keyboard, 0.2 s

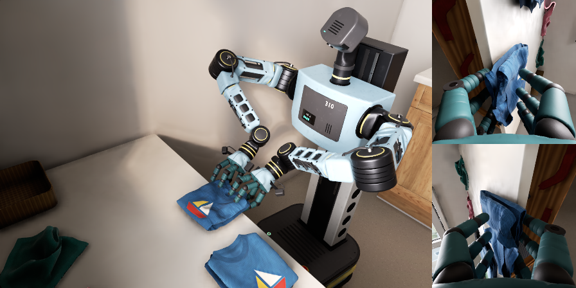R 34 734 832, -61 53 -59, 38 85 37, 45, tips 19 -31 131, 19 30 130, -19 30 131, -19 -30 131. L 92 733 762, -75 53 -39, -47 -85 -24, 45, tips 19 32 131, 19 -30 131, -19 -30 131, -19 29 131. Base. Camera 759, 1 56 83, 100 -3 0

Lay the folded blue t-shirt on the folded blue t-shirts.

R> a2 s2 x7 thumb 0 0 1 index 0 1 1 middle 0 1 1 ring 0 0 1 L> a3 f1 s2 x7 thumb 0 -1 -1 index 0 -1 0 middle 0 -1 0 ring 0 1 0
